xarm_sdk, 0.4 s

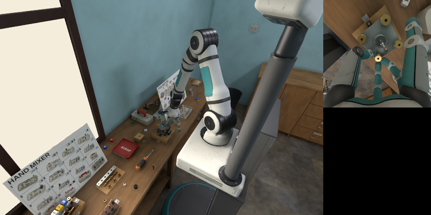R 404 -170 121, 13 5 -99, 4 -100 -4, 22, tips 0 -19 146, 95 -30 143, 12 14 145, -8 17 145, -89 -29 145. Base. Camera -21 662 958, 41 -69 -60, -85 -52 2
arm.set_servo_cartesian([403.7, -170.2, 121.5, -177.6, -7.4, 1.8])
arm.set_gripper_position(117)
arm.move_thumb(0.0, -19.1, 145.5)
arm.move_index(94.5, -30.1, 143.1)
arm.move_middle(11.6, 14.5, 145.0)
arm.move_ring(-8.4, 16.9, 145.0)
arm.move_little(-88.8, -28.5, 145.3)
base.move(0.0, 0.0, 0.0)

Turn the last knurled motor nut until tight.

arm.set_servo_cartesian([406.3, -170.4, 121.1, -177.4, -7.0, 42.5])
arm.set_gripper_position(128)
arm.move_thumb(0.0, -20.2, 146.2)
arm.move_index(103.3, -33.5, 136.8)
arm.move_middle(12.8, 16.4, 146.6)
arm.move_ring(-10.4, 16.7, 145.9)
arm.move_little(-100.3, -32.2, 139.1)
base.move(0.2, 0.0, 0.0)
